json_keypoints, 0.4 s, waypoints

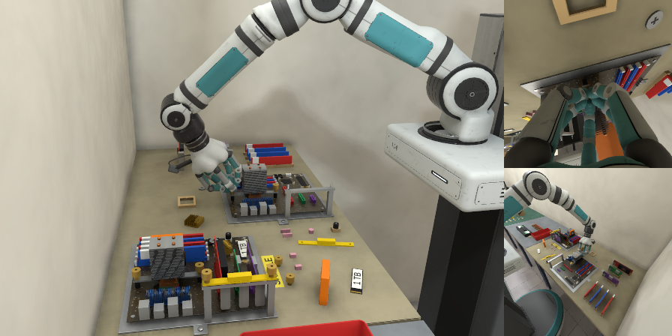R 537 -194 854, -51 -15 -85, -77 -37 52, 8, tips 0 -9 145, 10 -4 144, 10 9 144, -5 12 145, -12 2 144. Base. Camera 681 845 1332, -18 -91 -38, -98 19 1
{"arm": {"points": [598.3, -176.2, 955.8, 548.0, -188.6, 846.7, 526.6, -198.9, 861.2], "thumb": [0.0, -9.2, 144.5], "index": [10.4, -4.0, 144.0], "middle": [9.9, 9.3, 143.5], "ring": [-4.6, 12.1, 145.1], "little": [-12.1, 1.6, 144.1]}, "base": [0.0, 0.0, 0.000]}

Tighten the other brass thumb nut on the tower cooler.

{"arm": {"points": [596.6, -177.1, 951.3, 544.0, -193.9, 844.3, 527.2, -196.4, 854.8], "thumb": [0.0, -7.6, 144.0], "index": [8.0, -0.9, 142.0], "middle": [3.8, 8.5, 141.7], "ring": [-4.5, 3.8, 141.8], "little": [-5.7, -3.4, 141.7]}, "base": [-0.1, 0.1, 0.000]}
